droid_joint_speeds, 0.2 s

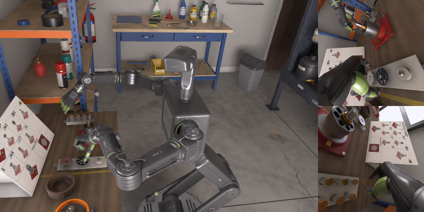R joints 76 54 -66 81 84 -57 -46, 625 -315 92, 38 -23 -89, 50 87 -1, 14, tips 15 26 124, 16 67 125, 6 44 75, -10 40 66, -22 39 60. L joints 89 32 -93 108 51 -56 13, 527 30 62, 44 21 -87, -42 91 1, 47, tips 15 -5 124, 15 -89 125, 6 -43 74, -10 -40 66, -21 -39 60. Torso joints 359. Base. Camera 370 1039 992, -18 -82 -54, -98 17 6

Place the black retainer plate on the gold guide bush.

[0.00, 0.00, 0.00, 0.00, 0.00, 0.00, 0.00, 0.85, 0.000, 0.000, 0.000, 0.000, 0.000, 0.000, 0.000, 0.000, 0.000, 0.000, 0.000, 0.000, 0.000, 0.000, 0.000, -0.17, 0.02, -0.05, 0.03, -0.29, 0.06, 0.11, 0.52, 0.000, 0.000, 0.000, 0.000, 0.000, 0.000, 0.000, 0.000, 0.000, 0.000, 0.000, 0.000, 0.000, 0.000, 0.000, 0.000, 0.000, 0.000, 0.00]
